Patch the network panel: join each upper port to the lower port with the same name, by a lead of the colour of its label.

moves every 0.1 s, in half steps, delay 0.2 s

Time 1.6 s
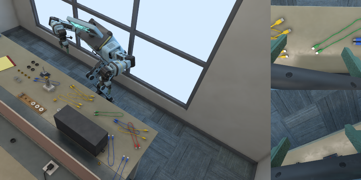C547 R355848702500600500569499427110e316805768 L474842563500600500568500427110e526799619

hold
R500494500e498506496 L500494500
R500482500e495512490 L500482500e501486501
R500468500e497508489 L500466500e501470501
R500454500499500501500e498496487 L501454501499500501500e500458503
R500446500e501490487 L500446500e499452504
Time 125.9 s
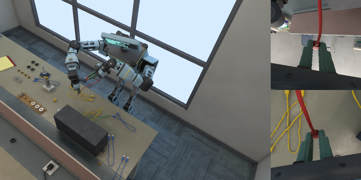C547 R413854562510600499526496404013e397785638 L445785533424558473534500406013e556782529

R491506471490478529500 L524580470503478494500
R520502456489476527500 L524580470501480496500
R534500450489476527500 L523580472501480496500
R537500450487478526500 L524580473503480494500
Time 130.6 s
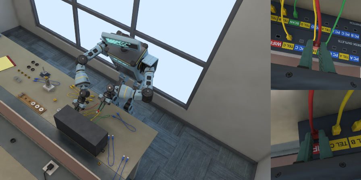C547 R409882517461572443582500443013e415808614 L465851510459569441582500443013e563810525

hold
R491502489499500501500e504494498
R499500501500500500500
R501500501
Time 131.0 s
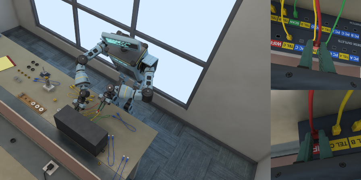C547 R409882517461573444582500443013e415808614 L465851510459569441582500443013e563810525

R500500500500500500514
hold
hold
hold
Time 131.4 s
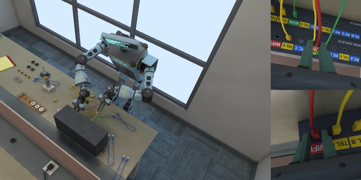C547 R409882517460573444582500443027e414807614 L465852510459569441582500443013e563810525

R503496503
R509480514
R517460526
R525444538
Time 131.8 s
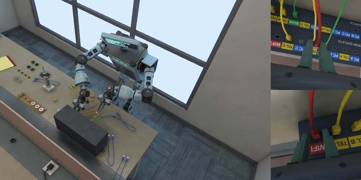C547 R410880518461573444582500443027e413805615 L465852510459569441582500443013e563810525

R534434546e477440525
R537424552e480432528
R535420556e480430534 L499500501e500502500
R527422562e478436542 L482502511e479500502
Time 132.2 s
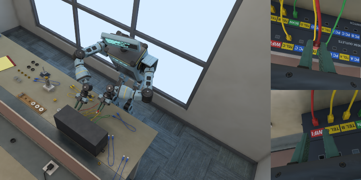C547 R417866528461572443582500443027e408793621 L465852510459569441582500443013e563810525

R518428570501500499500e473442551 L462506525e458502505
R494452584503498497500e462456568 L441510536e437508510
R475470596503494497500e451468587 L427512542e417508517
R465486601504490498500e448482599 L418514540e415508523
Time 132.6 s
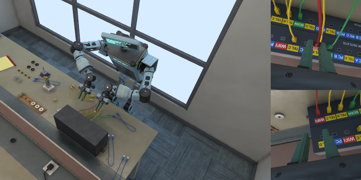C547 R420851543462573443583500444027e402780633 L457853514459569441582500443013e554810526

R461490600504488498500 L416514527e416510527
R461496600503488497500e447520619 L419522503e428514529
R461498597503488497500e451534626 L427526480e439514529
R461496591504488498500e463540628 L446522470
